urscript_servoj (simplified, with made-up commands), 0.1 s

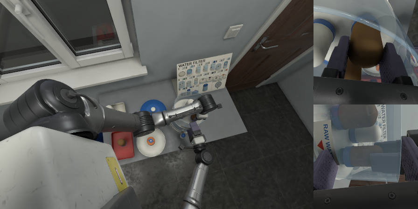R joints 12 3 -36 64 104 -42 -16, 444 85 1032, 27 95 -17, 5 17 98, 94. L joints 20 -4 -11 74 0 -95 162, 518 136 1038, 0 0 -100, -50 -86 0, 46. Torso joints 696. Base. Head 60 69. Camera 188 49 1819, 18 31 -93, 87 -50 0
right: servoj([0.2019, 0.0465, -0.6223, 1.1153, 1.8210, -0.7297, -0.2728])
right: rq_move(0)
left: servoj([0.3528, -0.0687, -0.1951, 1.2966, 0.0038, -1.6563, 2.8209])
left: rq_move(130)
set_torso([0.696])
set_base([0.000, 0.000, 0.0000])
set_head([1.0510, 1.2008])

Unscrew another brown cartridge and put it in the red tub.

right: servoj([0.2002, 0.0519, -0.6294, 1.1158, 1.8069, -0.7179, -0.2653])
left: servoj([0.3520, -0.0691, -0.1953, 1.3014, 0.0041, -1.6605, 2.8201])
left: rq_move(160)
set_base([0.000, 0.000, 0.0001])
set_head([1.0491, 1.2004])
